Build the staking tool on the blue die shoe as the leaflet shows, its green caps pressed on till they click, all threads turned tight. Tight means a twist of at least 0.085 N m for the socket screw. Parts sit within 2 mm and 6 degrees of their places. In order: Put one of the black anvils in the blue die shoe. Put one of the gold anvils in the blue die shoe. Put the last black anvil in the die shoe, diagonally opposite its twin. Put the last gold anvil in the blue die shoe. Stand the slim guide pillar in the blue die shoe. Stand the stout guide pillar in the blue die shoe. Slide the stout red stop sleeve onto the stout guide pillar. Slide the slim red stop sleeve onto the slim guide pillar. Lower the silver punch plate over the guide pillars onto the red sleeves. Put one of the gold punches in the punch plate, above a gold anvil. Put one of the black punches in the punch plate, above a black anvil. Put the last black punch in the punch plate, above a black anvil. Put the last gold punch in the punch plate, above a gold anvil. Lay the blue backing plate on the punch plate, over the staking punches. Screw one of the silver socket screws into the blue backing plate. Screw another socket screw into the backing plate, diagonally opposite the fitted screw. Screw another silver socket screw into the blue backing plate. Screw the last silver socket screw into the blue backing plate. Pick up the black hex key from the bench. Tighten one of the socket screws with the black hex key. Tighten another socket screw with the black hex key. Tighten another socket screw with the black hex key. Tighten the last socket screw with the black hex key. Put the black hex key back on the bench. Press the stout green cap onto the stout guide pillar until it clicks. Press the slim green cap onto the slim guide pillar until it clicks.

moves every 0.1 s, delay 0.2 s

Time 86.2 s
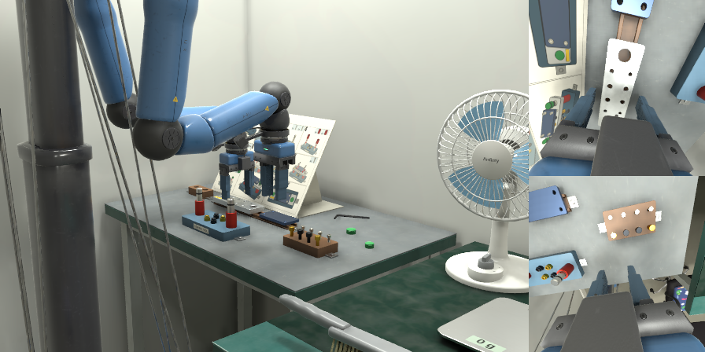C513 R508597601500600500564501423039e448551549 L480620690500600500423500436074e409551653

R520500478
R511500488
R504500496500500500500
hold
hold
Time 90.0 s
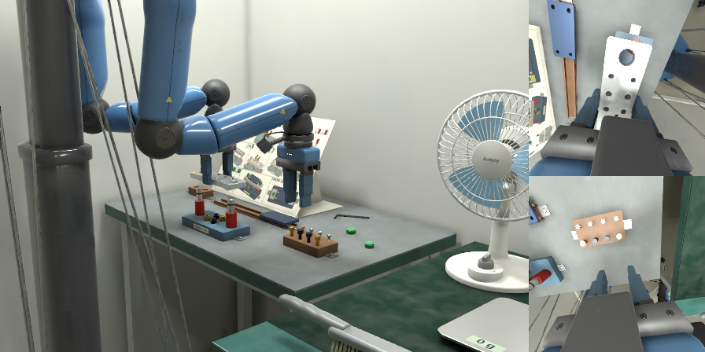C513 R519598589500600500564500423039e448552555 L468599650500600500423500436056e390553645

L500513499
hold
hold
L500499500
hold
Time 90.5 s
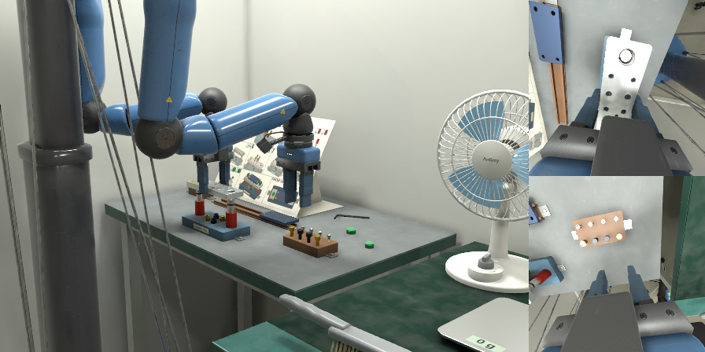C513 R519598589500600500564500423039e448552555 L467604644500600500424499435056e387553645

hold
hold
L500501500500501500500
L500503500
L500504500
L499503500
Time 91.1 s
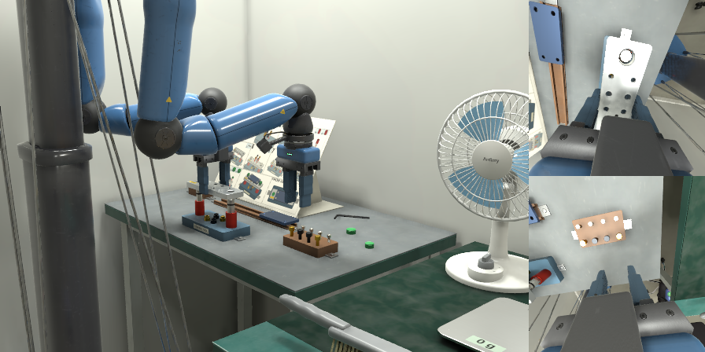C513 R519598589500600500564500423039e448552555 L467604644500600500423500436056e387553645

L500503500
L500504500
L500504500
L499503500
L500503500
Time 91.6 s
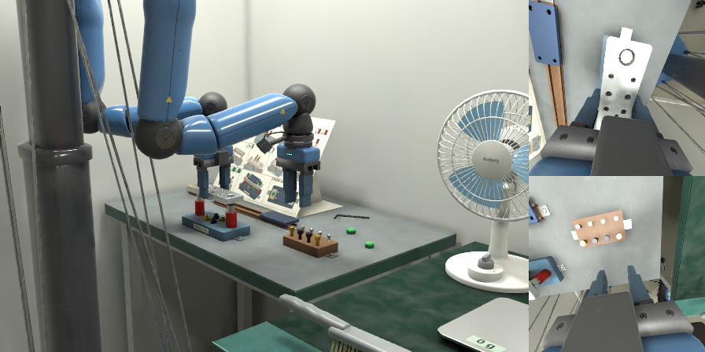C513 R519598589500600500564500423039e448552555 L467607644500600500423500436056e387553645

L500503500
L500502500
hold
hold
hold
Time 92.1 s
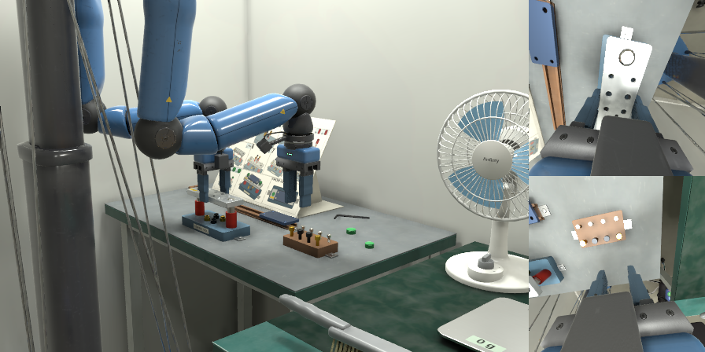C513 R519598589500600500564500423039e448552555 L467610644500600500423500436056e387553645

L500505499
L500511499
L500510500
L500506500
hold
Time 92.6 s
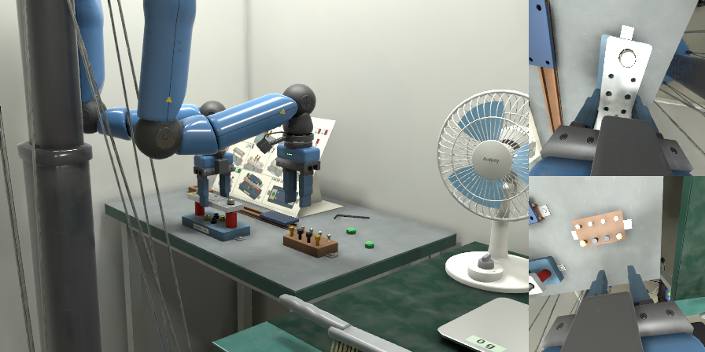C513 R519598589500600500564500423039e448552555 L467613644500600500423499436056e387553645

hold
L500500500500500500510
L500500500500500500507
hold
hold
hold
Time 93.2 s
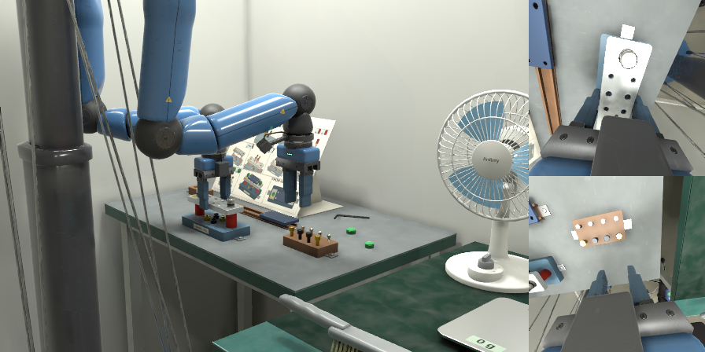C513 R519597589500600500564500423039e448552555 L467614644500600500423499436057e387553645

L499500500
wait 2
L500500500
R500500501500498500500 L500499500
R499502506500488500500 L500491500
R499504512500477500495 L499482501
R498506516500469500500 L496474505
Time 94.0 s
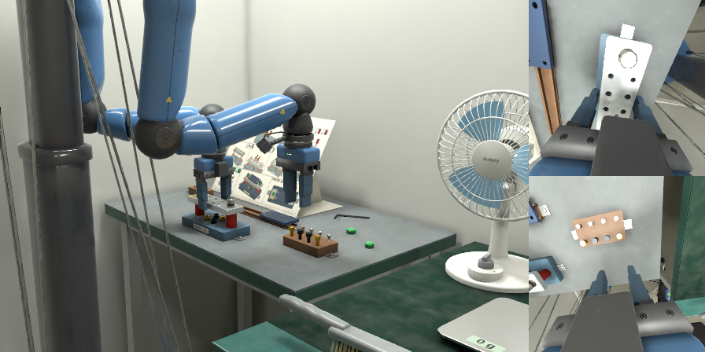C513 R519598589500600500565500424039e448552555 L467614644500600500423499436063e387553645

R498506518500465500491 L492471512
R498506518500463500500 L483480524
R498507519500463500496 L474491535
R498507519500463500500 L469496540
R498506519501463500500 L468497541
